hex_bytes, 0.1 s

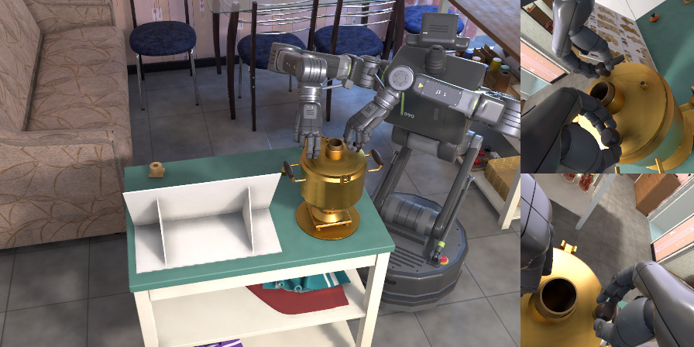R 148 982 1306, -1 100 1, -6 1 -100, 18, tips 15 30 124, 24 62 125, 6 64 125, -9 40 61, -21 39 55. L 281 982 1336, 1 100 0, 90 -1 45, 18, tips 16 -31 123, 23 -65 125, 6 -64 124, -10 -41 61, -21 -40 55. Base. Camera 1975, 0 63 77, 100 0 0

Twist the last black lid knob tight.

7FC8018058007FBA83F8D7FF7E48077FB81C80480681580F8008008008008008007FE8048018067FCA78F808008008007FF8147FE7FF8137F9800800800800800800800800800
